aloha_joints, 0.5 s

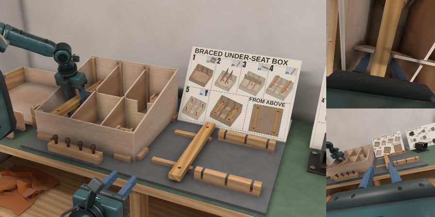R joints 18 51 -62 125 -76 -10 -65, 385 -29 181, 58 82 0, 82 -58 0, 40. L joints 76 109 -101 103 76 -56 56, 271 619 104, 15 21 -97, 82 -57 1, 56. Torso joints 501. Base. Camera 331 -756 723, 18 88 -44, 98 -20 1
[1.319, 1.895, -1.762, 1.799, 1.321, -0.970, 0.980, 0.51, 0.312, 0.898, -1.074, 2.177, -1.324, -0.179, -1.130, 0.36, 0.501, 0.000, 0.000, 0.000]

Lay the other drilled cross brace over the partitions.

[1.326, 1.920, -1.711, 1.819, 1.340, -1.025, 0.961, 0.55, 0.310, 0.899, -1.073, 2.178, -1.327, -0.179, -1.127, 0.36, 0.501, 0.000, 0.000, 0.000]
